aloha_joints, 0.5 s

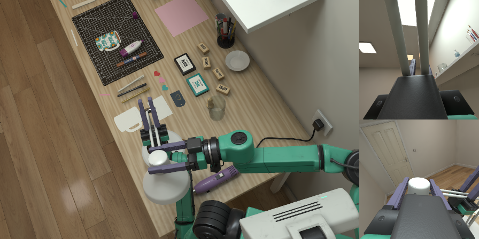R joints 112 -13 -93 94 39 9 90, 169 392 515, -40 91 -12, 88 34 -34, 55. L joints -23 9 36 132 31 33 -17, 331 479 495, 46 26 85, 53 -85 -2, 17. Torso joints 782. Camera -66 151 1423, 36 21 -91, 31 -95 -10
[-0.401, 0.163, 0.630, 2.303, 0.539, 0.578, -0.290, 0.22, 1.949, -0.234, -1.629, 1.645, 0.686, 0.153, 1.575, 0.69, 0.782]

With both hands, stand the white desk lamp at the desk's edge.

[-0.500, 0.026, 0.648, 2.257, 0.486, 0.762, -0.303, 0.00, 1.879, -0.286, -1.745, 1.621, 0.698, 0.363, 1.454, 0.59, 0.782]
